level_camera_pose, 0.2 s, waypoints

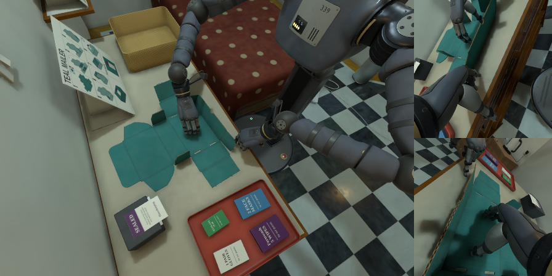R -45 698 455, -1 100 -2, 37 -2 -93, 89, tips 15 -7 124, 21 95 125, 5 97 124, -12 99 122, -28 98 106. L 192 696 353, 13 99 -2, 98 -13 -14, 72, tips 15 12 123, 15 -105 124, 6 -44 75, -10 -40 66, -22 -39 60. Camera 1513, 3 88 48, 100 -3 0
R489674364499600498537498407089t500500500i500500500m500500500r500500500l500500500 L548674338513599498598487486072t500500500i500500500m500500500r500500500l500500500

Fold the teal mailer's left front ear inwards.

R489682365500600500537500407073t500506501i500501500m499501501l500502499 L547675338514599498598486486072t500499500l500500501
